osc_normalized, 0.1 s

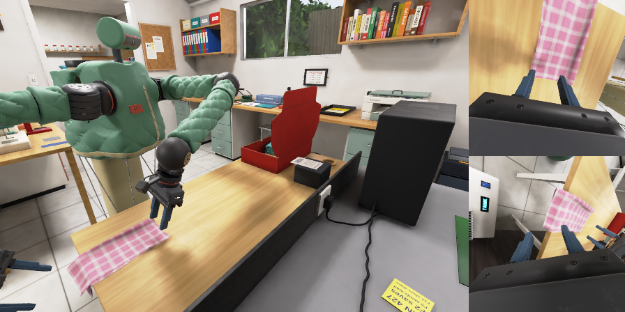R 504 -723 61, 11 61 -79, -27 78 56, 56. L 599 -463 59, -25 -22 -94, -92 36 16, 46. Base. Camera 1003 -838 468, -36 85 -39, 92 38 -2

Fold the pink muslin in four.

[-0.019, 0.002, -0.012, 0.071, 0.017, -0.063, -0.02, -0.026, 0.003, -0.006, -0.006, -0.029, 0.000, 0.17, 0.000, 0.000, 0.000]
